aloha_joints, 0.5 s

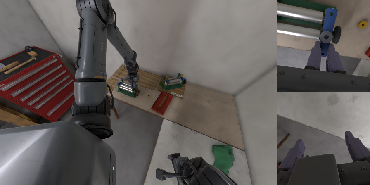R joints 135 0 -119 122 -43 25 -149, 319 24 243, 0 0 -100, 0 -100 0, 94. L joints -8 132 -58 114 -17 19 -17, 203 627 142, 0 -1 -100, 84 -54 0, 17. Torso joints 644. Base. Head 82 52. Camera 171 74 754, 9 61 -79, 99 -14 0
[-0.141, 2.300, -1.010, 1.993, -0.289, 0.325, -0.291, 0.18, 2.354, -0.007, -2.080, 2.124, -0.745, 0.430, -2.605, 1.00, 0.644, 0.000, 0.000, 0.000, 1.426, 0.911]

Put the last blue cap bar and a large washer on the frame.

[-0.155, 2.275, -1.008, 1.985, -0.288, 0.304, -0.295, 0.00, 2.356, -0.007, -2.079, 2.124, -0.746, 0.432, -2.605, 1.00, 0.643, 0.000, 0.000, 0.000, 1.424, 0.912]
